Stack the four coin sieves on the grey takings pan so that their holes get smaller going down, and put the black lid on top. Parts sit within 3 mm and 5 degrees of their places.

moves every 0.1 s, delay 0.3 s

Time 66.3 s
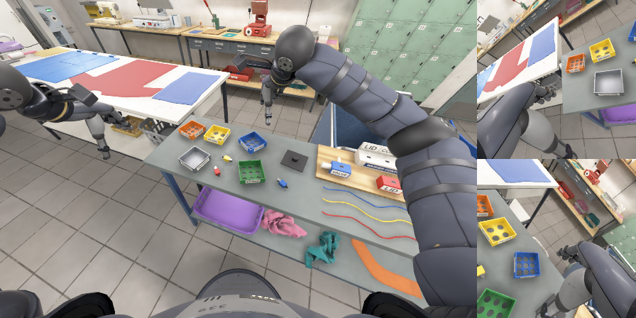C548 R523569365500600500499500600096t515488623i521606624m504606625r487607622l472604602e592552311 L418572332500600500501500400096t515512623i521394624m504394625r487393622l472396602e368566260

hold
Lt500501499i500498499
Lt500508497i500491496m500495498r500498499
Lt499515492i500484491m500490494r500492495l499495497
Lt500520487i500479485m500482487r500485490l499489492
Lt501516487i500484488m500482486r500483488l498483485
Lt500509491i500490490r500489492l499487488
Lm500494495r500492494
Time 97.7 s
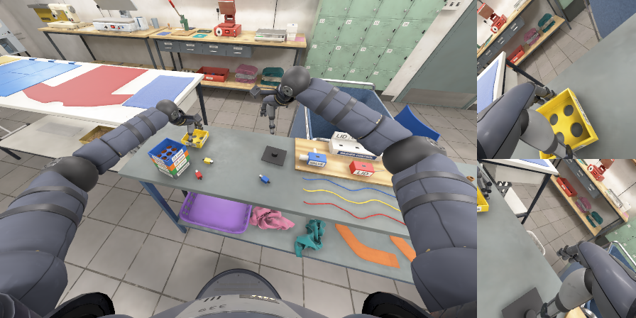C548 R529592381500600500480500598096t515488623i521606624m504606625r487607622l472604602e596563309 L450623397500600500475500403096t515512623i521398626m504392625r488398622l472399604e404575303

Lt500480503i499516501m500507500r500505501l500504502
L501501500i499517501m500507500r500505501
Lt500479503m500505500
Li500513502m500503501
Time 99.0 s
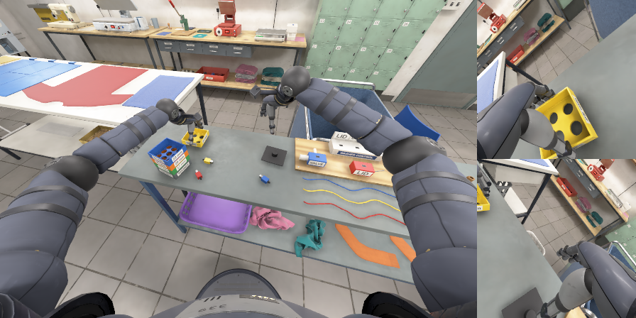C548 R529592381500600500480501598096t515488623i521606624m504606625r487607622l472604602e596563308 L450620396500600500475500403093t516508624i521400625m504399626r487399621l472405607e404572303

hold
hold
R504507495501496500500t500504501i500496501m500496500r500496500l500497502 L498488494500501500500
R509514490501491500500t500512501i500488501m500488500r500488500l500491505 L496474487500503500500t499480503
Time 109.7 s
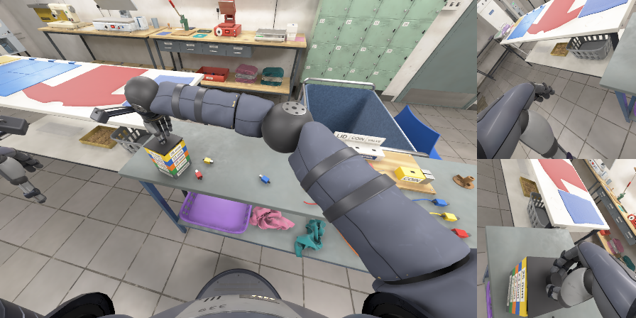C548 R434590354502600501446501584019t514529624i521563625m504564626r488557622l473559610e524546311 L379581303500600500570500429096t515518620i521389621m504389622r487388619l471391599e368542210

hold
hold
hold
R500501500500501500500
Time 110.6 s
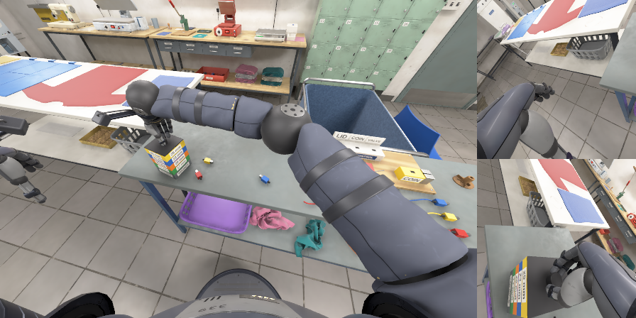C548 R434591354502600501448501585019t515529624i521563625m504564626r488557622l473559610e523546311 L379581303500600500570500429096t515518620i521389621m504389622r487388619l472391599e367542210

Rt500496500i500505500m500505500r500505500l500505500
Rt500489500i500512500m500512500r500514500l498518500
Rt501491500i500512500l499516500
Ri500507500r500509500l501510499
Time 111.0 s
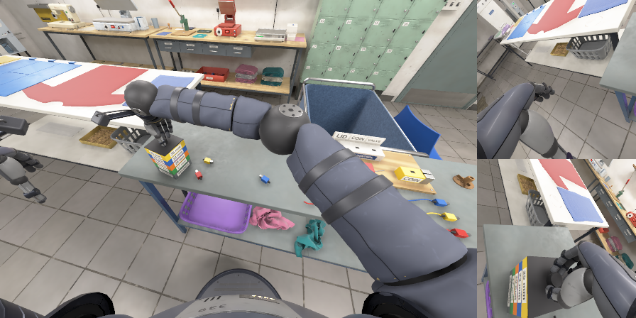C548 R433592354503600501448501585025t514526624i521566625m504567626r488561622l473562610e523546311 L379581303500600500570500429096t515518620i521389621m504389622r487388619l472391599e367542210

Rr500507500l501504499
hold
Rl500501500
hold
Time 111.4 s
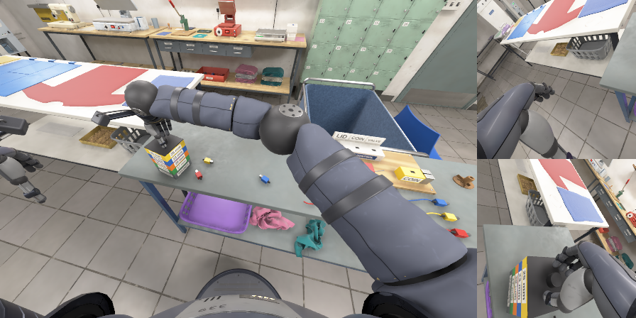C548 R433592354503600501448501585046t515516624i521577625m504578626r488574622l473579609e523546311 L379581303500600500570500429096t515518620i521389621m504389622r487388619l472391599e367542210

hold
R501489500
R502478500
R510468502e508480502
R520465506e518473504
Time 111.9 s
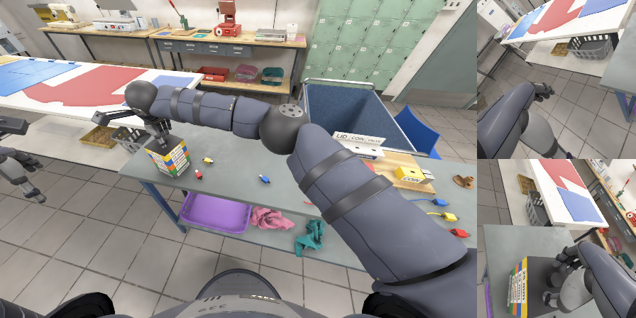C548 R433591354503600501448501585047t515516624i521577625m504578626r488578622l473580609e523545311 L379581303500600500570500429096t515518620i521389621m504389622r487388619l471391599e367542210

R534470511
R544479513
R548485515
R546488515
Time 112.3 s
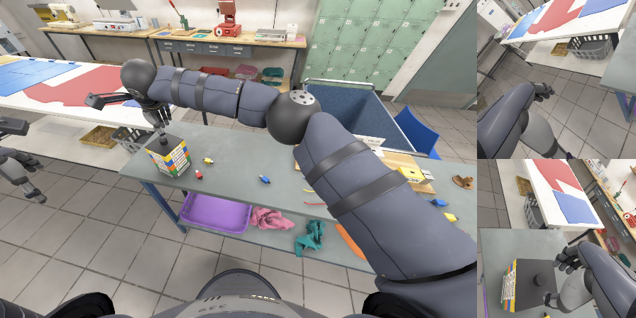C548 R439578356503600501448501585047t515516624i521577625m504578626r488578622l473580609e531537313 L379581303500600500570500429096t515518620i521389621m504389622r487388619l471391599e368542210

R536491511
R525494507
R512497503500500500500
R504499501
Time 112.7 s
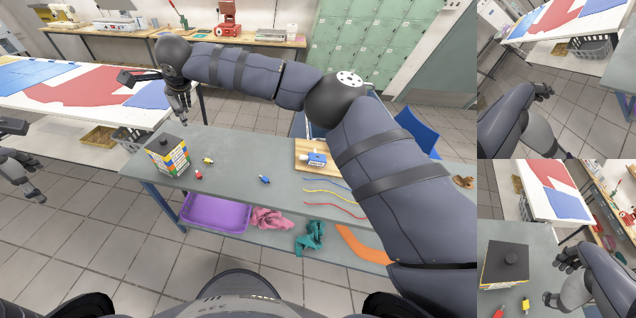C548 R459572362503600501448501586047t515516624i521577625m504578626r488578622l473580609e548534316 L379581303500600500570500429096t515518620i521389621m504389622r487388619l472391599e367542210

hold
hold
hold
hold
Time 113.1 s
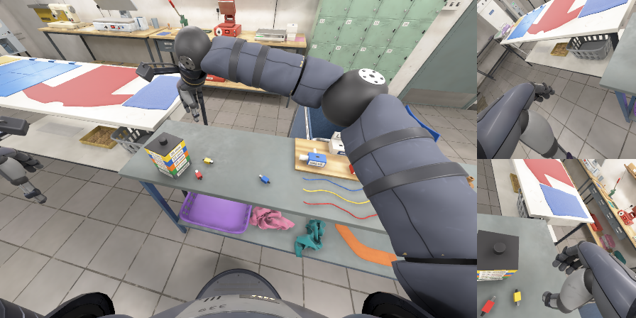C548 R464571363503600501448501585047t515516624i521577625m504578626r488578622l473580609e551534317 L379581303500600500570500429096t515518620i521389621m504389622r487388619l472391599e367542210

hold
hold
hold
R500500500
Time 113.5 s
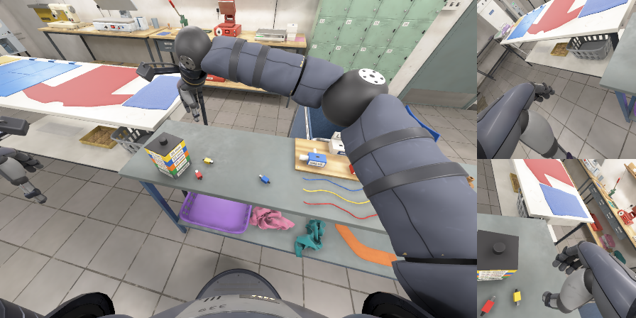C548 R464571364503600501448501585047t515516624i521577625m504578626r488578622l473580609e551534317 L379581303500600500570500429096t515518620i521389621m504389622r487388619l471391599e367542210

hold
hold
hold
hold
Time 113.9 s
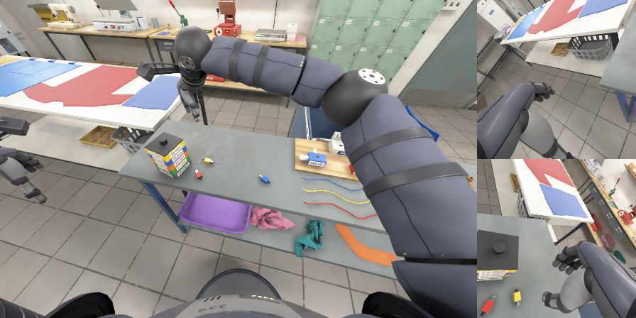C548 R464571364503600501448501585047t515516624i521577625m504578626r488578622l473580609e551534317 L379581303500600500570500429096t515518620i521389621m504389622r487388619l471391599e367542210

done
